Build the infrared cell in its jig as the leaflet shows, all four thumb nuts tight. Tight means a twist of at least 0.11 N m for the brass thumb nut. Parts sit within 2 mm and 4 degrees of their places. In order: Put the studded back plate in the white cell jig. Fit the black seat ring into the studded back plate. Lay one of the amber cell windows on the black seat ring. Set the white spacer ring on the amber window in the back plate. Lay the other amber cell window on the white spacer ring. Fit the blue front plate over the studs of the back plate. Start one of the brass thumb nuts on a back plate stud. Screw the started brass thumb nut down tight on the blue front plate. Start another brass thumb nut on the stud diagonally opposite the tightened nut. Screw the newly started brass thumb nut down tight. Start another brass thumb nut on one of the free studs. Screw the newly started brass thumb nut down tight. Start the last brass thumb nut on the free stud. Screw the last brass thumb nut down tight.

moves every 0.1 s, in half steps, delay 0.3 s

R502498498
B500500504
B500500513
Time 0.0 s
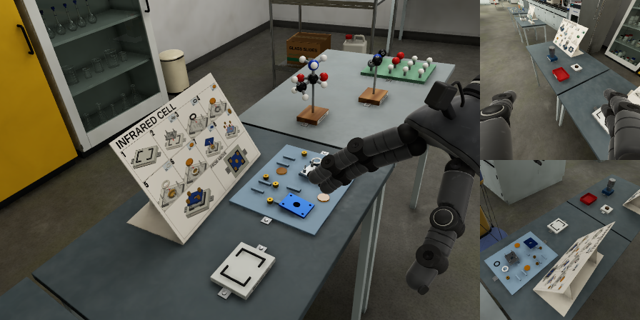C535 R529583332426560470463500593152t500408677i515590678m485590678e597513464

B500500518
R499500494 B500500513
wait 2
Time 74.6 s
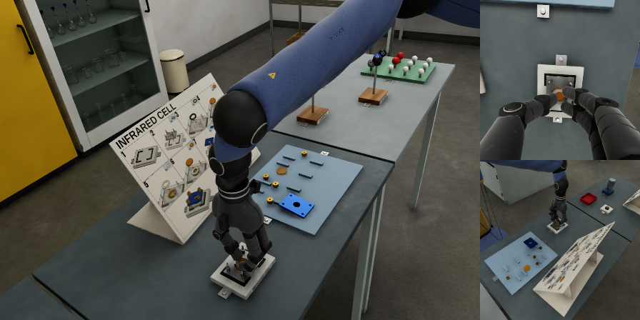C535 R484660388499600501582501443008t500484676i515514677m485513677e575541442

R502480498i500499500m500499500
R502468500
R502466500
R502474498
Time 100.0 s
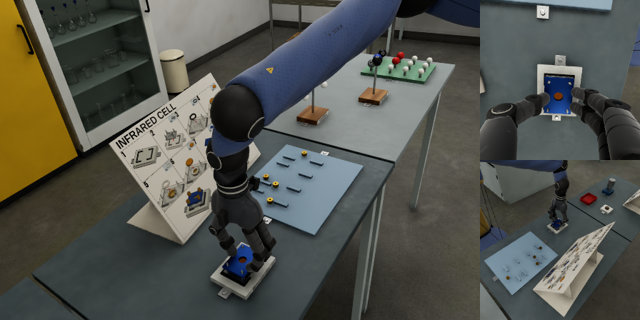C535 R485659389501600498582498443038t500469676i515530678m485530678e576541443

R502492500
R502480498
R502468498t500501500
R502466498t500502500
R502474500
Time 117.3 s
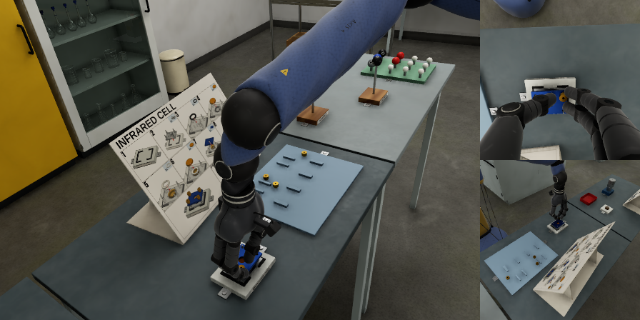C535 R485656381495600503443500418012t500482676i515517678m485516678e576536438

R498496498505394497500
R498498498505392497500e505464458
R497498496505388497500
R499496494505386497500
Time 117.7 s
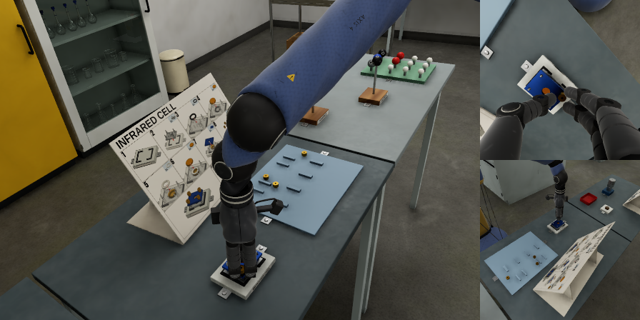C535 R484656381495600503529505404012t500482676i515517678m485516678e577524429

R501496496505392497500
R501496496506406499500e507472456
R501498496504414499500
R501498496504416499500e498500490
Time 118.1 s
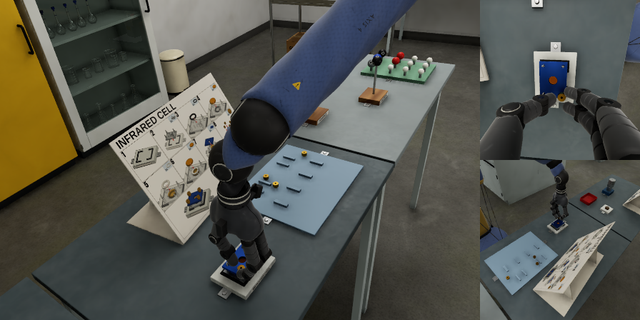C535 R483656381495600503586505449012t500482676i515517678m485516678e579517422

R502496498504418499500e495510503
R502498498504418497500e496510503
R503498495504416497500e496510501
R505496495504416499500e496506501
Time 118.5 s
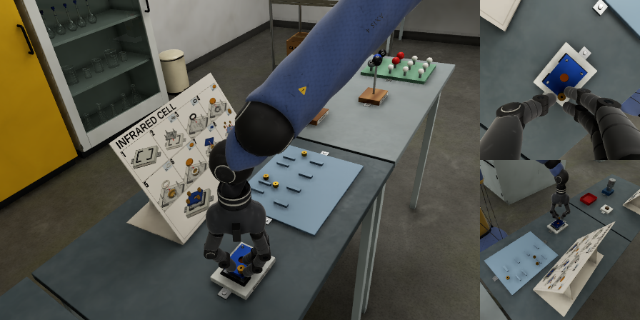C535 R483656380495600503599505512012t500482676i515517678m485516678e580512415

R505496495506418499500e496508501
R504496497506418499500e496508499
R504500497504418497500e496508501
R504498499504418497500e497510505
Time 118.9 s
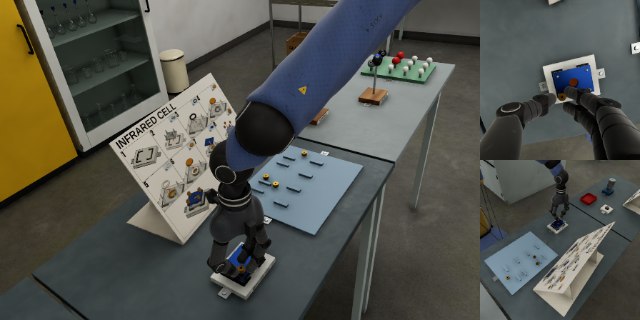C535 R484656379495600503573502568012t500482676i515517678m485516678e580512415

R506500499506416499500e498506500
R506500499506416499500e498506500
R506500499504418497500e493514508
R506506501504420497500e490526522
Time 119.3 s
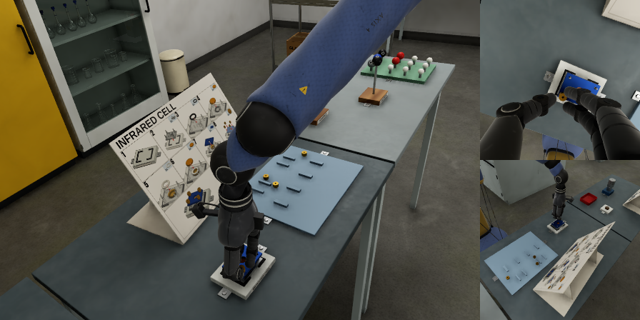C535 R484656379495600503512498599012t500482676i515517678m485516678e580512415

R505506503504432497500e489530525
R502504502504452499500e490528521
R502500500502474500500
R504498497500490500500
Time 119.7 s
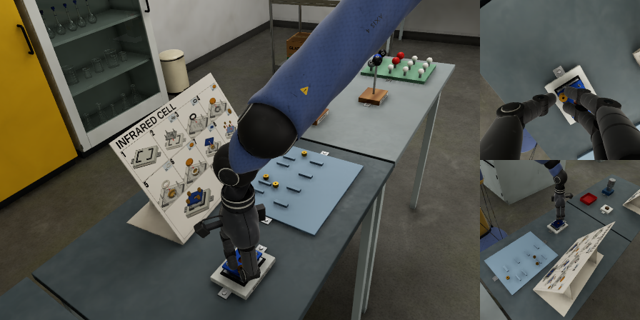C535 R485658379495600503456495590012t500482676i515517678m485516678e579515419

hold
hold
hold
Rt500504500i500495500m500495500e495514505
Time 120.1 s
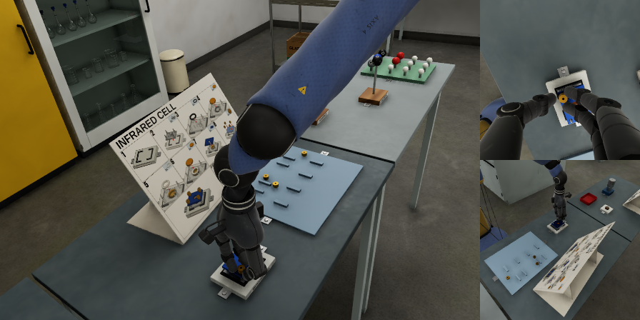C535 R485658379495600503445495583012t500482676i515517678m485516678e579516421

R500496500
R500496500500504500500t500504500i500498500e493518506
R500496498500512500500t500504500i500501500m500495500
R500496498498532500500t500504500m500495500
R500496498496556503500t500499500m500495500
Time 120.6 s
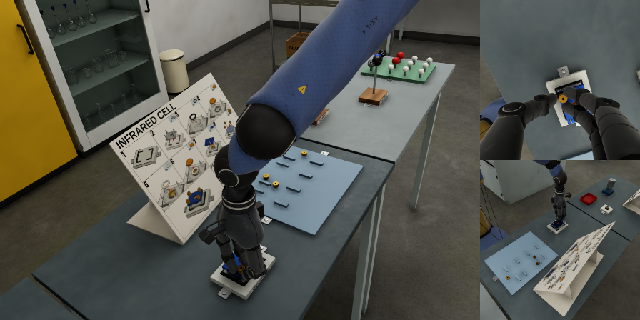C535 R485658379495600503446495584005t500485676i515514678m485513678e579517422

R500498498496582503500t500502499i500496499m500499499
R498498498496600503500t500504498i500494498m500498498
R496498499495608503500t500505498
R498498500495608503500t500505498i500496499m500496498
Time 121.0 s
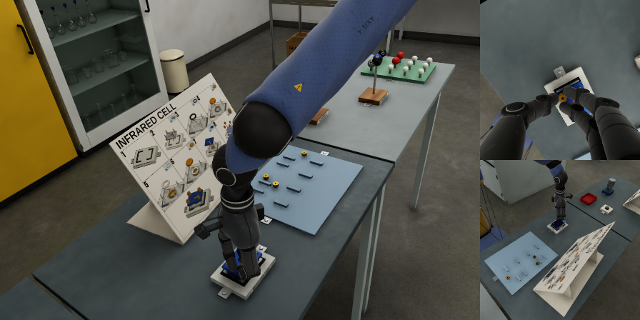C535 R484657379495600502467496594003t500487677i515515679m485509679e578520425

R498498502495608503500
R498498502495608503500
R499498504495606503500m500498499
R499498504495604503500
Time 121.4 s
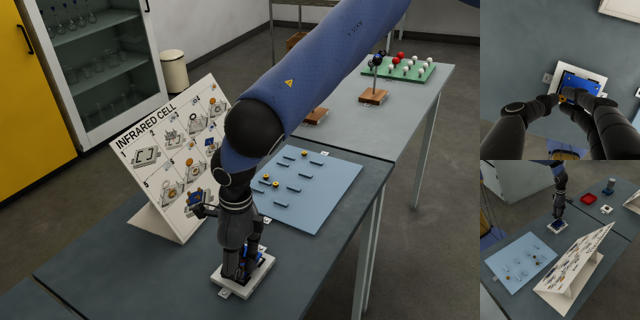C535 R484658379495600503543500590000t500488676i515512678m485509677e576530431

R501498504494604501500
R503498504494604501500
R503498504495604503500e494538509
R505500503496604503500
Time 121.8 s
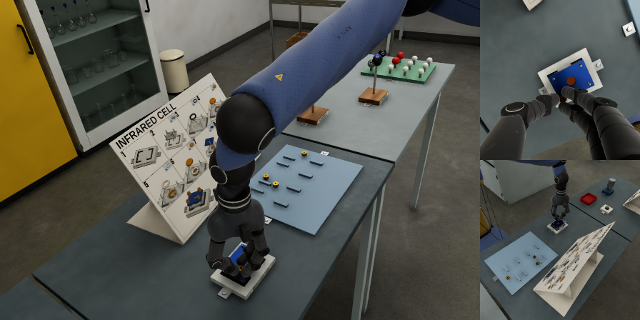C535 R483657380495600503597505523000t500488676i515512678m485508677e574542438

R505498503496602503500
R505500503495600503500
R505500503495598503500
R507500503494598501500
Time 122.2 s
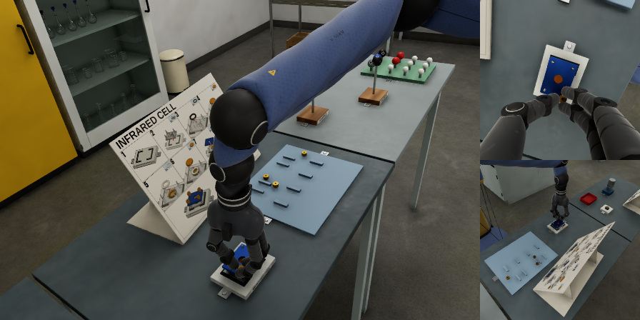C535 R483657381495600503590506456000t500488676i515511678m485508677e574548441

R506498501494598501500
R506500499495598503500e496526499
R506500499496596503500
R507500496496594503500e497512495
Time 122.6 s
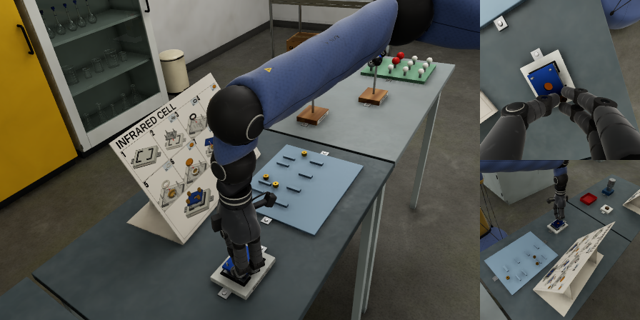C535 R484657381495600502527504404000t500489676i515511678m485509677e573557444

R505500497494594501500e500502498
R505498495495594503500e500500498
R505500495495594503500e500502498
R503500495495594503500e496504493
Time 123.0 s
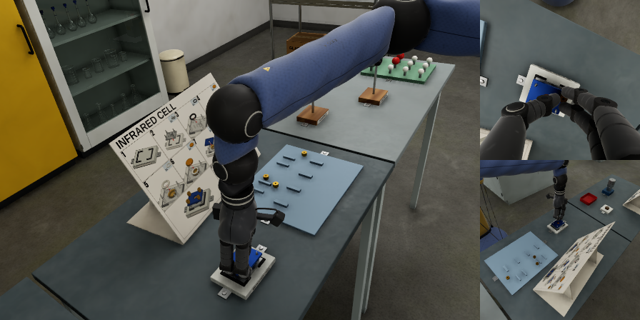C535 R484657381495600503465501406000t500489675i515512678m485509677e573559445

R503498495494594501500e496504491
R503500495494594501500e496504491
R501500496495594503500e496506493
R501498496496594503500e499506496
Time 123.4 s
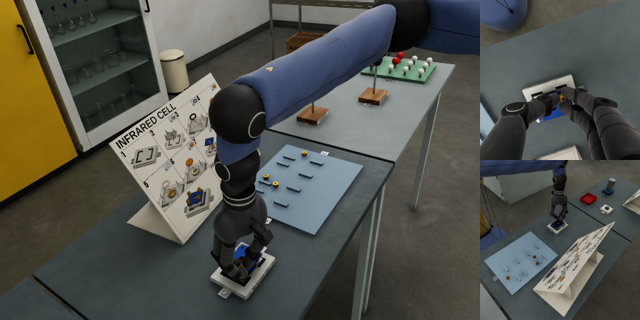C535 R485657381495600503413497451000t500489675i515512678m485509677e574559445

R501500496496586503500e498486488
R499500496496572503500e499466486
R500498498498546502500e499472488
hold
